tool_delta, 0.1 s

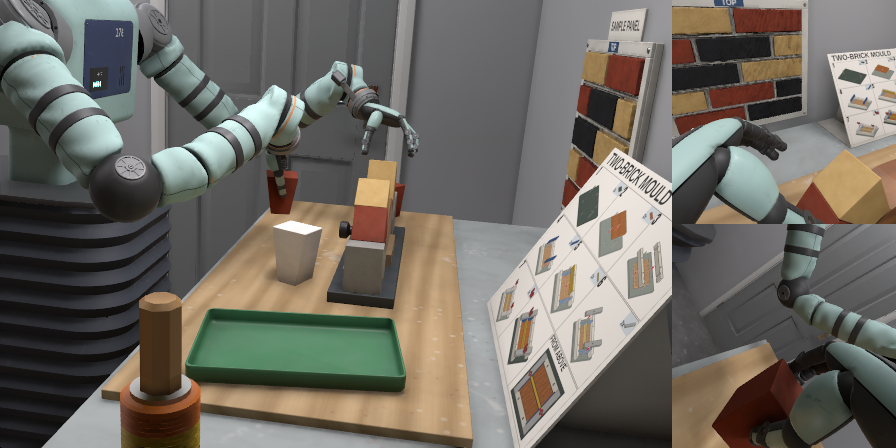R -82 283 1242, 16 94 29, -15 -27 95, 46, tips 13 10 105, 18 68 105, 3 69 105. L 113 219 1308, -3 72 -69, -98 10 15, 74, tips 12 4 105, 18 -83 106, 3 -82 105. Base. Camera 1268, 2 27 96, 100 -6 0

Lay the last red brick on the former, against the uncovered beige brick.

R482493473503498518485t501523495i499485498m500492499 L481501482496484510499t500500500i500500500m500500500 B500500500
